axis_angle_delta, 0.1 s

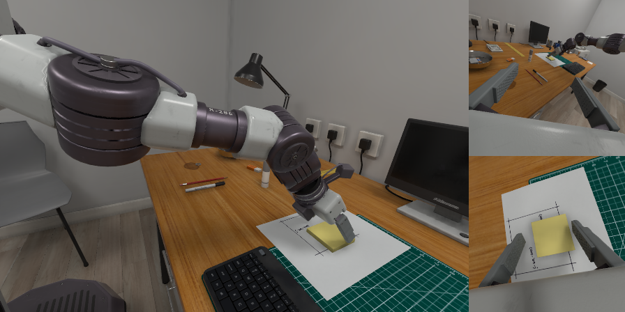R 751 -434 37, 64 0 -77, 0 -100 0, 90. L 370 144 206, 65 -76 -7, -76 -65 5, 104. Camera 346 -697 348, 45 83 -34, 89 -46 4

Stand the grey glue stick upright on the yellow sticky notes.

right position: -0.7 2.9 2.8; rotation: -0.19 -0.51 0.84 0.4
left position: 0.0 0.0 0.0
